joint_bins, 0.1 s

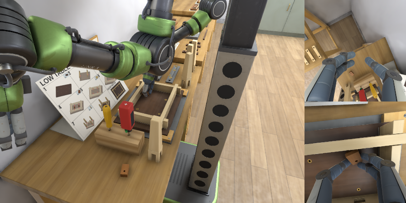R joints -44 -22 89 34 -41 111, 252 -21 806, 12 -5 -99, -1 -100 4, 16, tips 0 -18 145, 12 20 146, -12 12 144. L joints 73 10 110 48 -110 91, 297 626 1116, 16 20 -97, 85 -53 3, 24, tips 0 32 145, 12 -8 146, -12 -8 146. Torso joints 816. Base. Camera -54 781 1413, 26 -75 -61, -94 -33 0

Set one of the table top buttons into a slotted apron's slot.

128 128 128 128 128 128 41 128 126 128 128 129 128 128 129 128 128 128 128 128 128 128 47 128 128 128 128 128 128 128 128 128 128 128 128 128
